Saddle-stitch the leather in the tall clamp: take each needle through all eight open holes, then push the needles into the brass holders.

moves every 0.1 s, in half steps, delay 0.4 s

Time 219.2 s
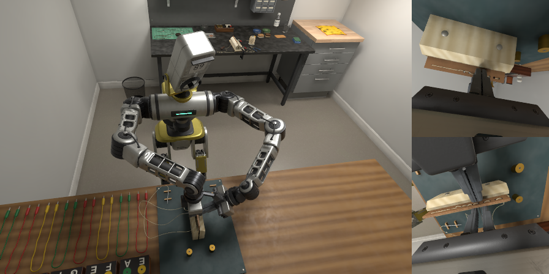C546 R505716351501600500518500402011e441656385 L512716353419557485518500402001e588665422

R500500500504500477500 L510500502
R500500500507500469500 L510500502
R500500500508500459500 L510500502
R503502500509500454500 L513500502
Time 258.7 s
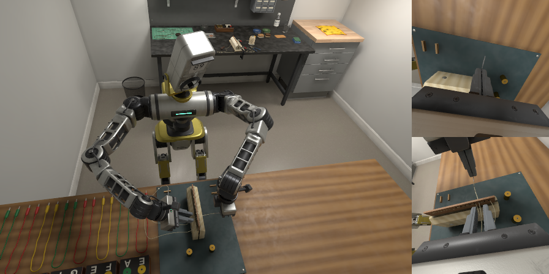C546 R503713345575564514517502401014e409680386 L537716353500600500514500401001e566645415

R497488497532528505500e497482500 L613500542500516500500e573528560
R496490498532528505500e499488499 L615502543500516500500
R496488498534528507500 L615500543500516500500
R494490497534528507500 L613500545501518499500
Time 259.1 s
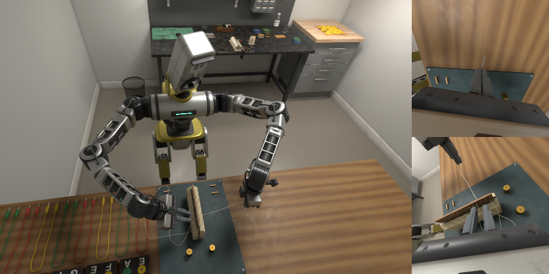C546 R502710344575564514499522403014e408677386 L563716362500600500501500400001e586646427

R496490498534528507500 L615500543501518499500
R496490498534528507500 L613500542500516500500e534528551
R496488498532528505500 L613500542500516500500
R496488496531528507500 L615502543501516499500
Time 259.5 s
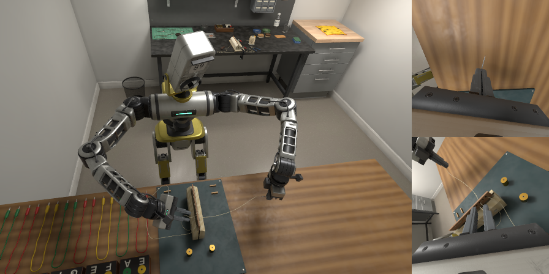C546 R501707344575564514477546414014e408674386 L588716372499600500488500401001e600651441

R494490497532528508500 L613500542501516499500
R496490498534530507500 L613500542499516499500
R496490498534530507500 L610500542499516499500
R496488498532528505500 L608500542500516500500
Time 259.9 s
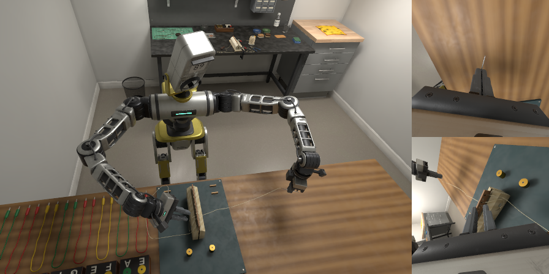C546 R500705343576564514458564435014e407671386 L614716381499600500476500403001e608656452

R496490496530524505500 L597500536501514499500
R496492496525520506500 L576500528501510499500
R497494500520516503500 L553498519
R499496501513510502500 L535500511499502499500
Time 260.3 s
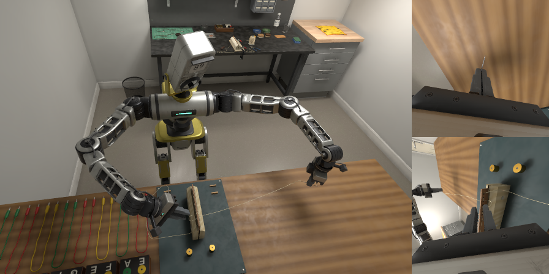C546 R499703343575564514443574464014e407668387 L638716391499600500464500407001e610660457

R499498499506506500500 L521500508
hold
hold
hold
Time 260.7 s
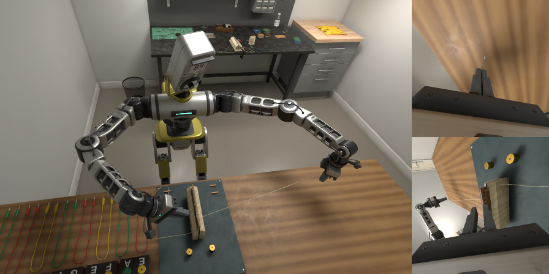C546 R498701342575564514437577486014e407666387 L654716396499600500459500409001e610662453

hold
hold
R500502500504504502500 L490500495500506500500
R501504501510508502500 L478500491500514500500
R503506500520516503500 L457500483500528500500
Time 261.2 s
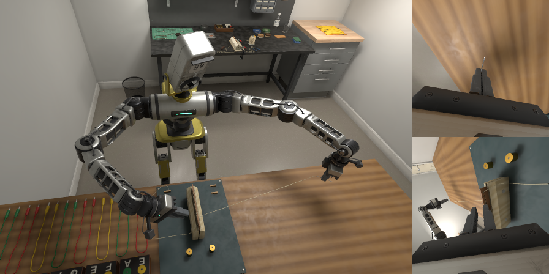C546 R498701342576564514437577488014e407666387 L655716397500600500459500409001e609662453

R503510500528522504500 L436500473500540500500
R504512499535528503500 L412498462500552500500e501486510
R504516499539532504500e503494500 L395498456500562500500e497484503
R504514499541534506500 L385500454500568500500
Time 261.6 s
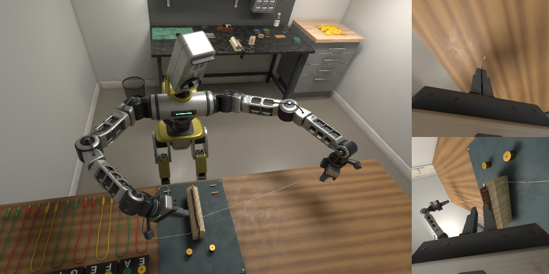C546 R498701342576564514436577495014e407666387 L652716396500600500452500412001e610662454

R506514500541534506500 L384500453500570500500
R506514500542532504500 L383498451500570500500
R504516499542532504500 L383498451501570501500
R504514499542532507500 L384500453501570501500
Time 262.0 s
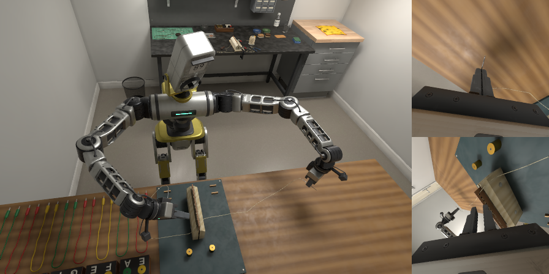C546 R499704342577562514437571531014e407666387 L632716387500600500420500440001e610659456

R504514499542532507500 L384500453499570501500e472484450
R504514499542532504500 L384500453499570501500
R504516499542532504500 L383498451500570500500
R504514499544532506500 L383500451501570501500
